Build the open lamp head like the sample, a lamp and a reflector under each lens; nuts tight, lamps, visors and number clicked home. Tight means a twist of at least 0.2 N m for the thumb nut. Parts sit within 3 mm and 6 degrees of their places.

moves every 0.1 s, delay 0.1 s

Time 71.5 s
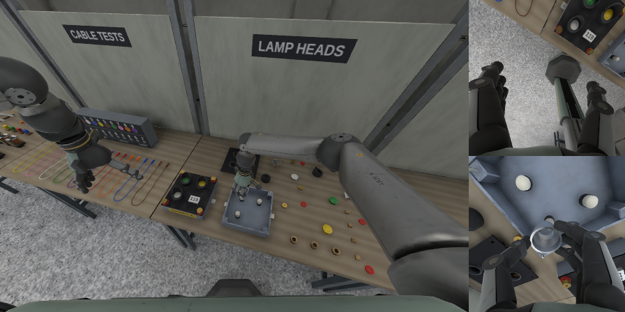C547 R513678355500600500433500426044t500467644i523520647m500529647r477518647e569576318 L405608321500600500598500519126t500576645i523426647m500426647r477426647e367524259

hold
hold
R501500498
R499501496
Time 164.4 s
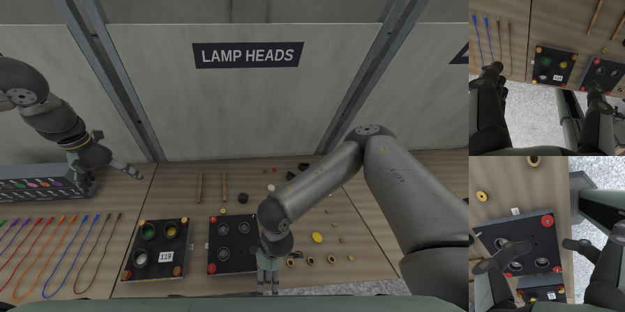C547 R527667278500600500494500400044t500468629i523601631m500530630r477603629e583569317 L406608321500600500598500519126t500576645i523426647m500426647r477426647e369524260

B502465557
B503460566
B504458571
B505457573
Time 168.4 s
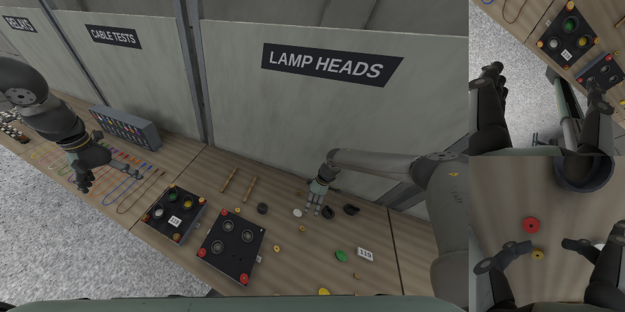C547 R606696356499600499463499407041t500470629i523601631m500529630r477603629e615574298 L405607321500600500598500519126t500576645i523426647m500426647r477426647e366524259

R511513508
R504508502
hold
hold
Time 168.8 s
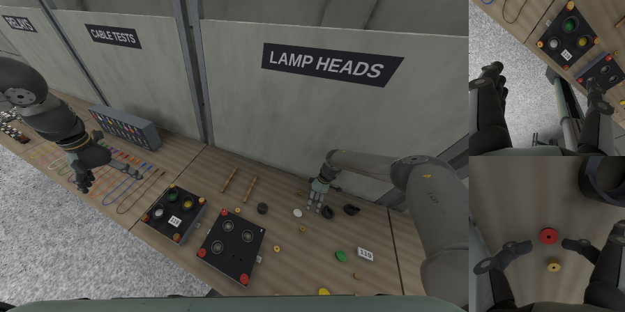C547 R610701360499600500461500408041t500470629i523601631m500529630r477603629e609580301 L405607320500600500598500519126t500576645i523426647m500426647r477426647e366524259

R500499499500501500500
hold
hold
hold
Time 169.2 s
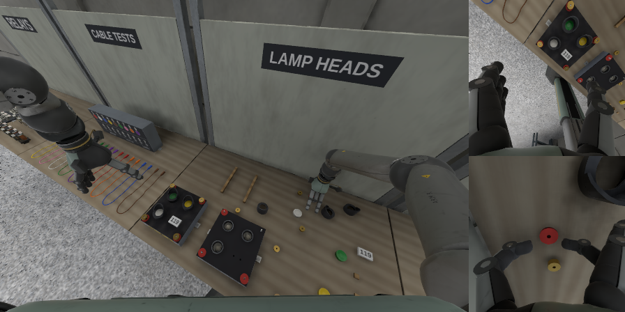C547 R610701360499600500461500408041t500470629i523601631m500529630r477603629e609580302 L405607321500600500598500519126t500576645i523426647m500426647r477426647e366524259

hold
R500498498
R499498498
hold
hold
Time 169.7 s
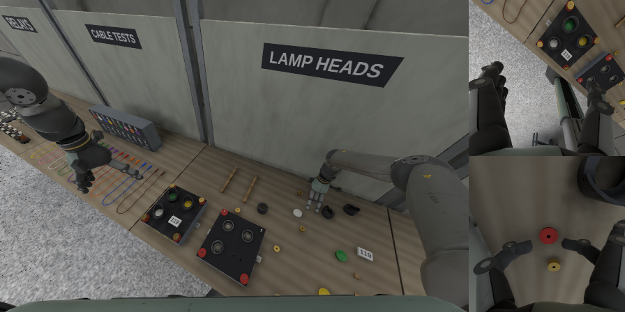C547 R610701360499600500461500408041t500470629i523601631m500529630r477603629e609580301 L405607321500600500598500519126t500576645i523426647m500426647r477426647e366524259

hold
R500500497
R500501496
R500503496
R499506497
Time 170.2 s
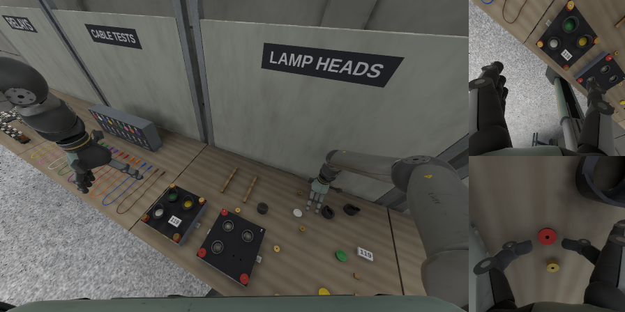C547 R610701359499600500461500408041t500470629i523601631m500529630r477603629e610580301 L405607321500600500598500519126t500576645i523426647m500426647r477426647e366524259

R499508497
R500509498
R500507499
R500504499
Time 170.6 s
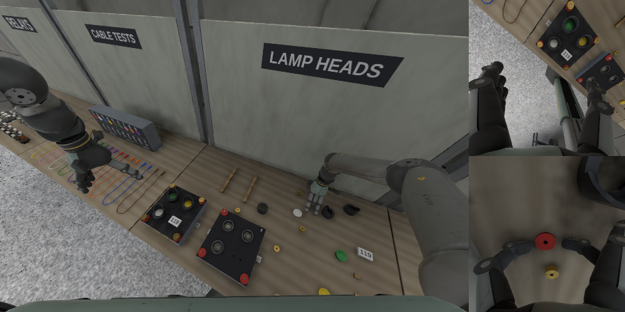C547 R610705359499600500461500408041t500470629i523601631m500529630r477603629e608582301 L405607321500600500598500519126t500576645i523426647m500426647r477426647e366524259

hold
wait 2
Rt500501501i500502498m500499501
Rt500505501m500495501
hold
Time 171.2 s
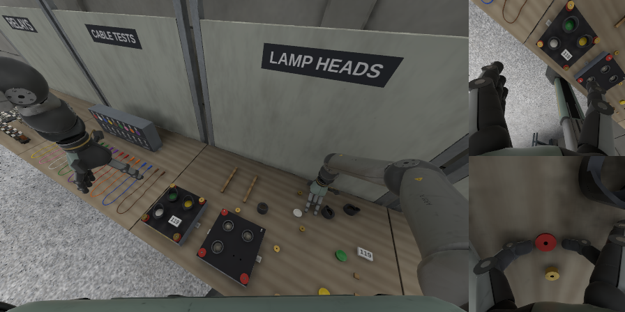C547 R610705359499600500461500408039t500471629i523600631m500528630r477603629e608583302 L405607321500600500598500519126t500576645i523426647m500426647r477426647e367524259

Rm500495500
Rt500503500m500495500
Rm500495500
Rt500502500m500495500
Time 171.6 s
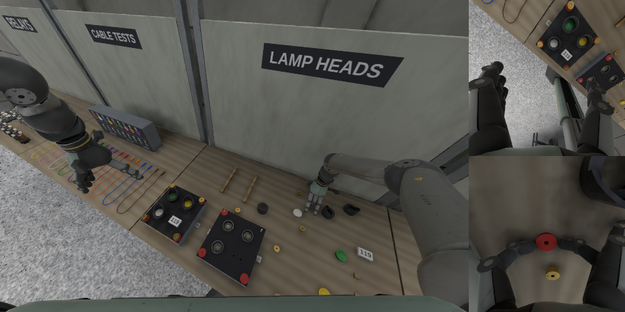C547 R610705359499600500461500408029t500475629i523600631m500522630r477603629e608583302 L405607321500600500598500519126t500576645i523426647m500426647r477426647e367524259

Rt500503500m500495500
Rt500503500m500495500
Rt500499500m500499500
Rt500501499i500500499m500496498r500496503
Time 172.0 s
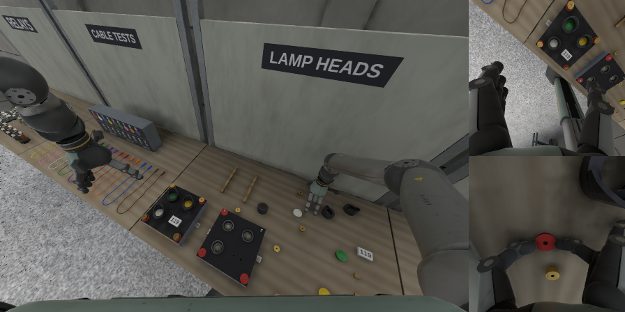C547 R610705359499600500461500408026t500475629i523600632m500519630r477603629e608583302 L405607321500600500598500519126t500576645i523426647m500426647r477426647e367524259

Rt500502499i500497503r500494505
Rt500504499i500495504m500495498r500494505
R501500498i500494505r500494505
R501498498r500494505
R501495499i500494505r500494505
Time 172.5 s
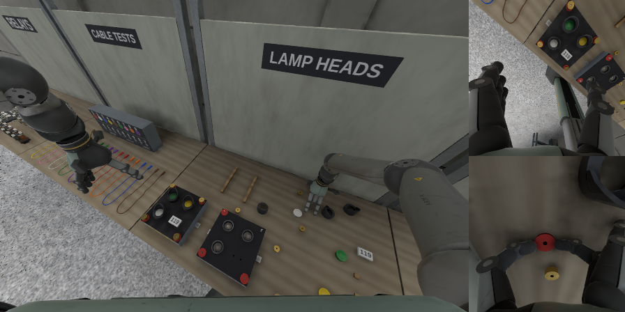C547 R610705359499600500461499408025t500476629i523598633m500518630r477598633e608583302 L405607321500600500598500519126t500576645i523426647m500426647r477426647e367524259

R501492500t500504499m500495499r500493505
R501490499i500496503r500493505
R500487498
R497479497500499500500r500496502
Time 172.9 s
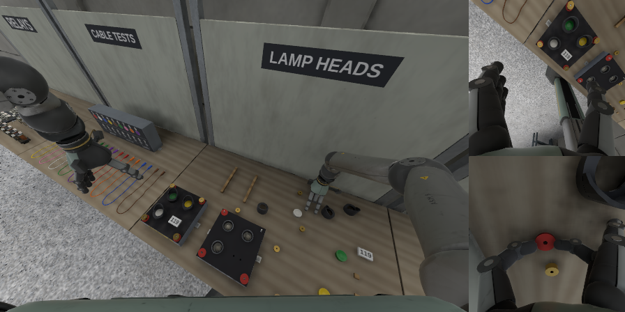C547 R610702359500600500461500408023t500477629i523592638m500518631r477590639e610580301 L405607321500600500598500519126t500576645i523426647m500426647r477426647e366524259

R492473493500498500500
R477477485501495500500e514478494
R463486475500491500500r500497502
R456489471500489500500r500496502
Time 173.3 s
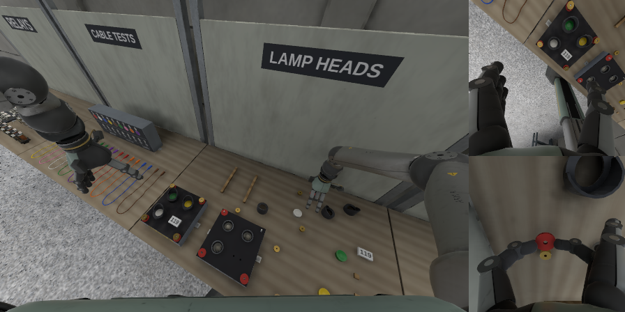C547 R605694356500600500464500407023t500477629i523591639m500518631r477586641e615573298 L405607321500600500598500519126t500576645i523426647m500426647r477426647e366524259

R455490471500489500500
R455491470499489500500
R454491470499489500500
R455491471500489501500
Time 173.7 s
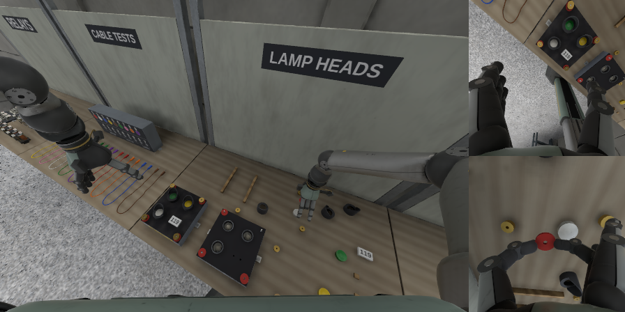C547 R586689344500600500480500402023t500477629i523591639m500518631r477582643e618569297 L405607321500600500598500519126t500576645i523426647m500426647r477426647e367524259

R455491471500489501500e489496510
R456491471500489500500
R456491471500489500500
R456492470499489500500
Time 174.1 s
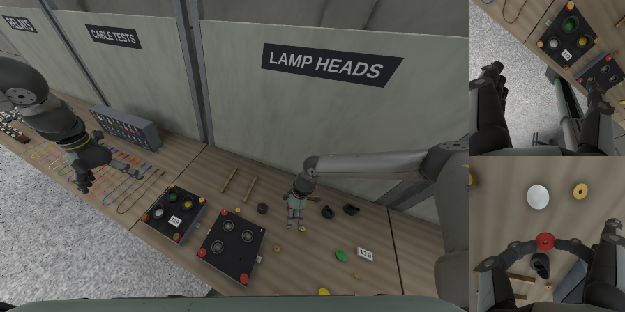C547 R563685330500600501499501400023t500477629i523591639m500518631r477582643e613567301 L405608321500600500598500519126t500576645i523426647m500426647r477426647e367524259

R455492470499489501500
R456491471500489501500
R456491471500489500500e468502519
R457491472500489500500e462500520
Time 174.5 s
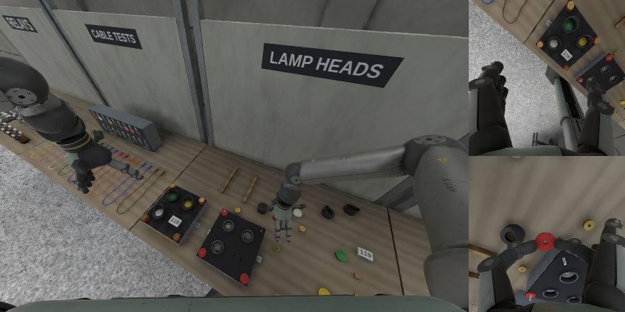C547 R544682317499600500516500401023t500477629i523591639m500518631r477582643e602568308 L405608321500600500598500519126t500576645i523426647m500426647r477426647e367524259

R458493473500490500500
R471503480500493500500
R485512489500496501500
R496510495
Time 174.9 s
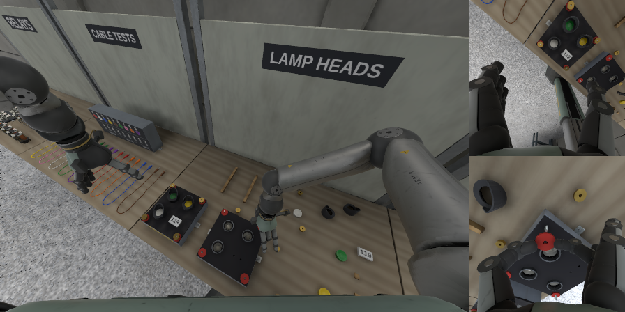C547 R529682308500600500528500404023t500477629i523591639m500518631r477582643e591571314 L405608321500600500598500519126t500576645i523426647m500426647r477426647e367524259

hold
R502500499500500500500
hold
R501500500
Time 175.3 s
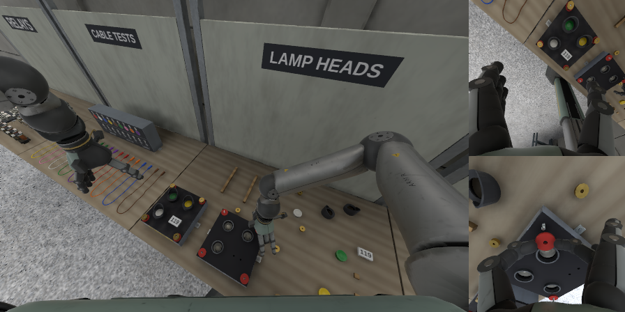C547 R528683307499600500529500404023t500477629i523591639m500518631r477582643e590572314 L405607321500600500598500519126t500576645i523426647m500426647r477426647e367524259

R504501501
R508503502
R509504503
R508503502
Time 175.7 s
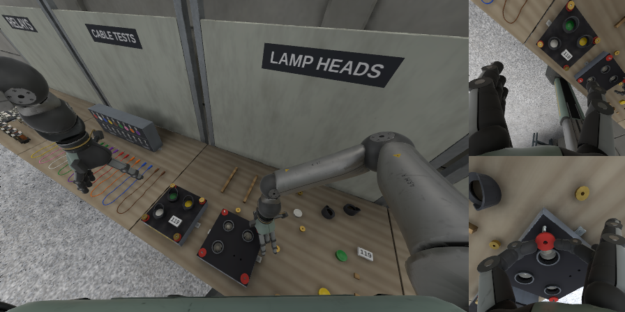C547 R530685308500600500529500404023t500477629i523591639m500518631r477582643e592572313 L405608321500600500598500519126t500576645i523426647m500426647r477426647e367524259

R505501501
R503500500
hold
hold
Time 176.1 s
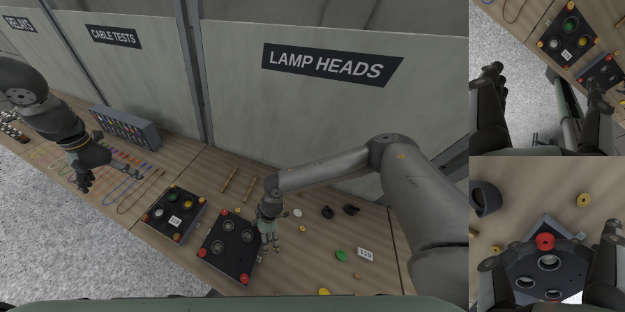C547 R531685309500600500529500404023t500477629i523591639m500518631r477582643e593572312 L405607321500600500598500519126t500576645i523426647m500426647r477426647e367524259

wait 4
R501500499
hold
hold
hold
R501500499
R501501499
R501502499
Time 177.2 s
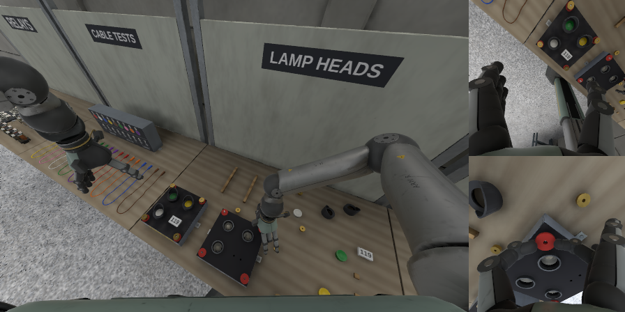C547 R532685309500600500529500404023t500477629i523591639m500518631r477582643e593572312 L405607321500600500598500519126t500576645i523426647m500426647r477426647e367524259

R501504499
R501507499
R501509499
R501508499
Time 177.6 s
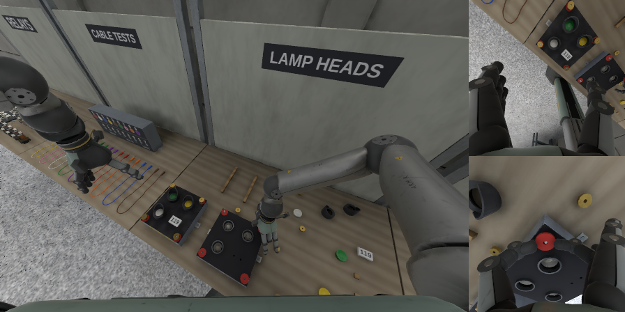C547 R532688309500600500529500404023t500477629i523591639m500518631r477582643e593574312 L405607321500600500598500519126t500576645i523426647m500426647r477426647e367524259

R501506499
hold
R501501499
hold
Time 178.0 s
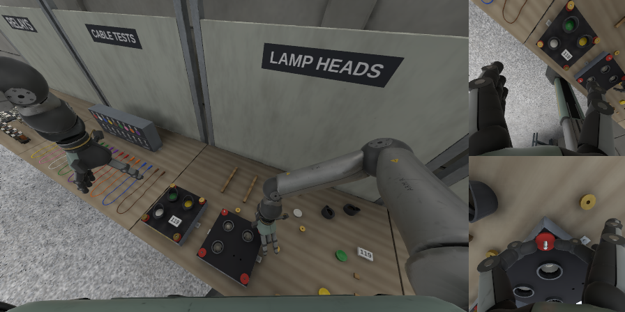C547 R532690309500600500529500404023t500477629i523591639m500518631r477582643e592576312 L405607321500600500598500519126t500576645i523426647m500426647r477426647e367524259

hold
Rt500503499m500496498
Rt500501500m500498500
Rt500499500m500501500
hold
Rt500498500m500502500
Rm500502500
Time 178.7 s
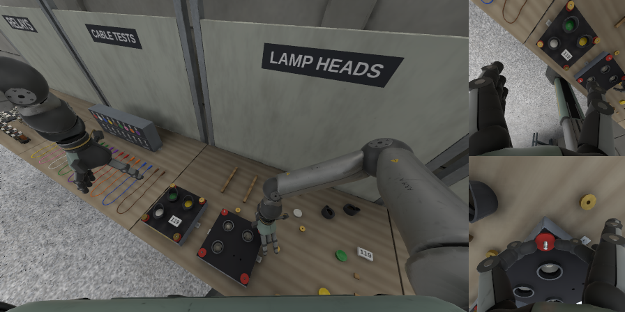C547 R532691309500600500529500404025t500476629i523591639m500518631r477582643e593576312 L405608321500600500598500519126t500576645i523426647m500426647r477426647e367524259

Rt500496500i500501499m500504500r500501499
Rt500494500i500506496m500508500r500510494
Rt500492500i500509493m500510500r500515491
Rt500494500i500509493r500515490
Rt500497500i500504496r500511492
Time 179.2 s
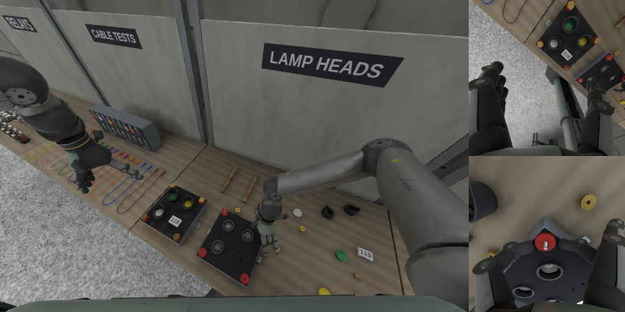C547 R532691309500600500529500404041t500469629i523597634m500528631r477595635e593576312 L405607321500600500598500519126t500576645i523426647m500426647r477426647e367524259

Ri500504496
R500498499i500504496r500504497
R501494499
R501488499r500501499
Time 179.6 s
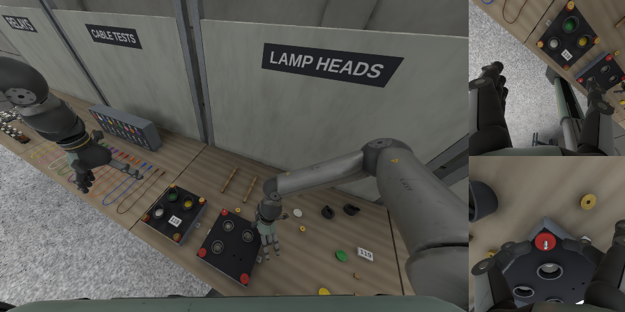C547 R532690309500600500529500404044t500468629i523601630m500530631r477602630e593575312 L405607321500600500598500519126t500576645i523426647m500426647r477426647e367524259

R501483499
R501483499
R501488499
Rr500502498
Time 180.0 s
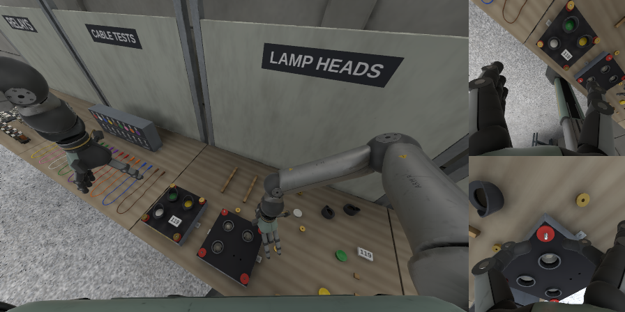C547 R531684309499600500529500404044t500468629i523602629m500530631r477601631e594572312 L405607321500600500598500519126t500576645i523426647m500426647r477426647e367524259

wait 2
Rt500499502m500502502
Rt500490511m500511510
Rt500474517m500527516
Rt500466515m500533514
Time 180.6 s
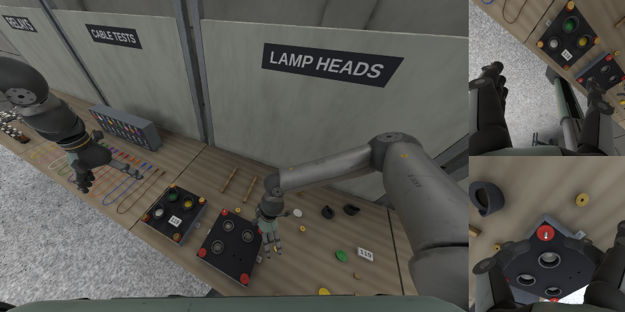C547 R532683309500600500529500404056t500463635i523602629m500537637r477601631e594571312 L405608321500600500598500519126t500576645i523426647m500426647r477426647e367524259

Rt500469507m500528507
Rt500478500m500519500
Rt500488498
hold
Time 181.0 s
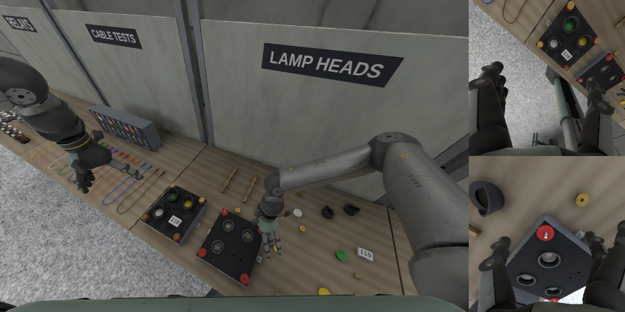C547 R532683309500600500529500404126t500428646i523602629m500571647r477601631e594571312 L405607321500600500598500519126t500576645i523426647m500426647r477426647e367524259

hold
R499487501500498500500t500503500m500496500r500502498
R496477505500495500500t500507500m500492500
R486482515500486500500t500510500m500490500e485483508
R476492526500476500500t500511500m500490500r500502498e470486512
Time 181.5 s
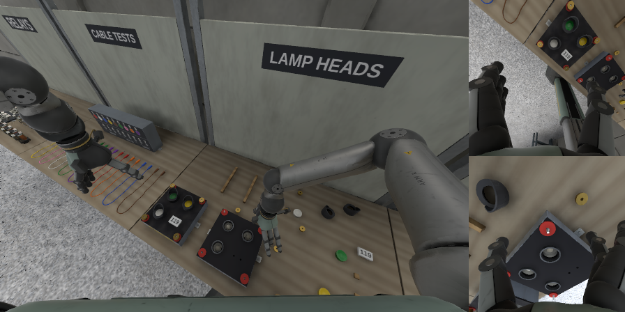C547 R531678310499600500532500405123t500428645i523602629m500569647r477601631e594568313 L405607321500600500598500519126t500576645i523426647m500426647r477426647e367524259

R469501533500471500500t500509500m500490500e464495512
R468507535500470500500t500508500m500489500e463501510
R468509535500469500500t500506499m500488500e458500509
R470509533501470500500t500506499m500488500
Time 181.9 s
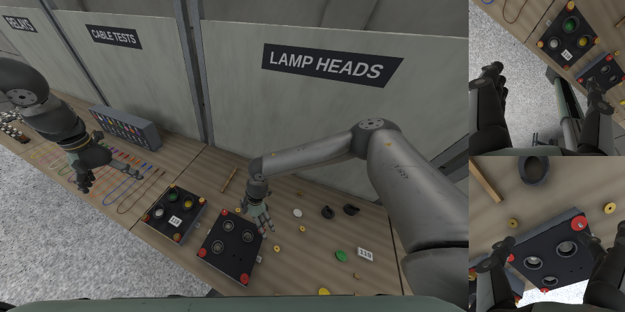C547 R518678324500600500567500426099t500439646i523602629m500556647r477600631e579565318 L405608321500600500598500519126t500576645i523426647m500426647r477426647e367524259

R474510528501474501500t500507499m500488500
R481511521500480501500t500508500m500489500
R489514512500488501500t500508500m500489500
R496515504501495500500t500509500m500490500
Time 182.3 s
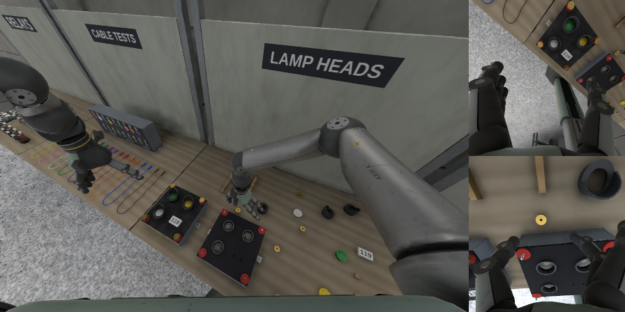C547 R507683337500600499590500457078t500446645i523602629m500542647r477600631e564566320 L405608321500600500598500519126t500576645i523426647m500426647r477426647e367524259

R500515501t500509500m500495500
R501513499t500509500m500496500
R501509498t500509500
Rt500509500m500498500
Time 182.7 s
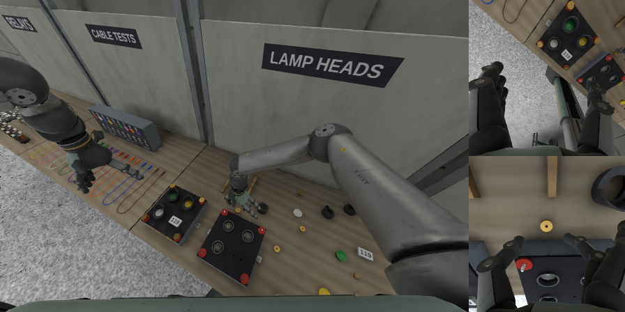C547 R505690338500600500592500461061t500456645i523602629m500534647r477600631e560571319 L406608321500600500598500519126t500576645i523426647m500426647r477426647e367524259

R501499499t500503500m500493499
Rt500516497i500497503m500474492r500500499
Rt500502500i500501500m500501500r500503498
Rt500503500m500503501
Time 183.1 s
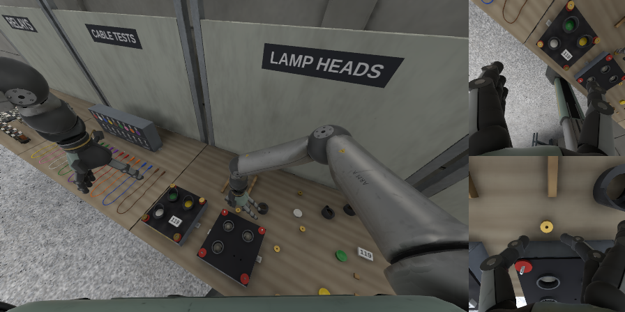C547 R505690338500600500592500461035t500467644i523601630m500519644r477599633e560571319 L405608321500600500598500519126t500576645i523426647m500426647r477426647e367524259

R502501500500502500500t500499501m500506503
R502504501500505500500t500504500
R501509501500506500500t500505500
R501514501500505500500t500505500
